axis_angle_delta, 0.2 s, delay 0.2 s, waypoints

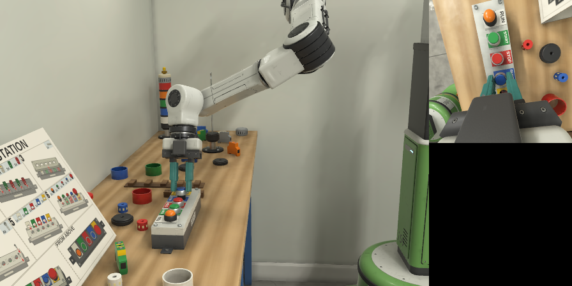R 655 374 84, 0 34 -94, 100 0 0, 27. Base. Camera 435 1451 459, 12 -97 -23, -99 -12 -3

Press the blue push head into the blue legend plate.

position: 0.0 0.0 -0.9; rotation: -0.10 0.99 -0.09 0.4; gripper: 0.0
base: 0.0 0.1 0.0
